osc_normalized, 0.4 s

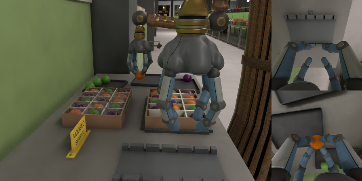R 480 -355 900, 0 0 -100, 98 20 0, 36, tips 0 -28 179, 28 0 178, 0 28 178, -28 0 178. L 640 504 980, 0 0 -100, -92 -40 0, 55, tips 0 37 179, 37 0 179, 0 -37 178, -37 0 179. Camera 891 965 1195, -27 -92 -28, -96 28 0

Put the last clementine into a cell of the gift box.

[0.002, -0.002, 0.054, 0.000, 0.000, 0.000, 0.78, 0.000, 0.007, -0.006, -0.007, 0.000, 0.000, 0.000, -0.006, 0.000, 0.006, 0.000, 0.000, 0.000, 0.000, 0.000, 0.000, 0.000, 0.000, 0.43, 0.000, 0.000, 0.000, 0.000, 0.000, 0.000, 0.000, 0.000, 0.000, 0.000, 0.000, 0.000]
